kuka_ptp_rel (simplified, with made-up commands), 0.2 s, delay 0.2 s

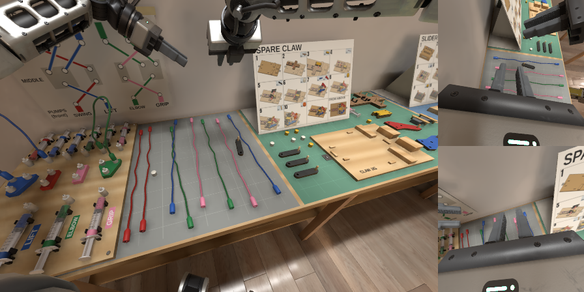R joints 120 0 -107 70 -96 52 56, 599 107 253, 70 29 -65, 39 -92 0, 21. L joints 102 51 -85 68 -49 72 -51, 579 228 253, 30 -73 -61, -92 -38 0, 21. Torso joints 302. Base. Head 13 43. Camera 121 18 380, 71 16 -68, 22 -98 0

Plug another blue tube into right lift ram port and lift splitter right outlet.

R: PTP_REL {A1 -0.03, A2 -0.26, A3 0.04, A4 -0.22, A5 0.01, A6 0.06, A7 0.04}
L: PTP_REL {A1 -0.02, A2 0.08, A3 0.03, A4 -0.06, A5 0.01, A6 0.11, A7 -0.09}
SET_base({forward 0.0, left 0.0, turn_left -0.47})
